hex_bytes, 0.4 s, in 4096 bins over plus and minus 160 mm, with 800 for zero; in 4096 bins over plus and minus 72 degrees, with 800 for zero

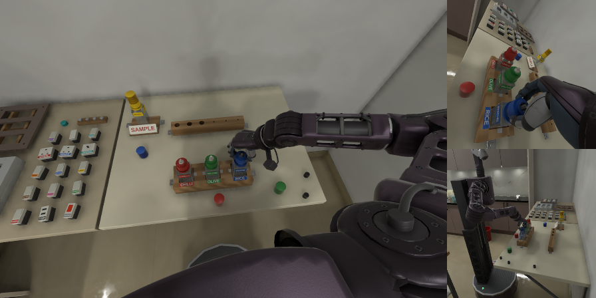R 52 513 296, 0 100 -1, -89 0 45, 28, tips 12 18 104, 21 58 105, 5 59 105, -9 36 47, -18 35 43. Base. Head -19 58. Camera 656, 0 84 54, 100 0 0

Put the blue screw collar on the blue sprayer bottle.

7FF7FD7F67F67FAABBD3C8138008097F97F1802800800800800800800800800800800800800800800
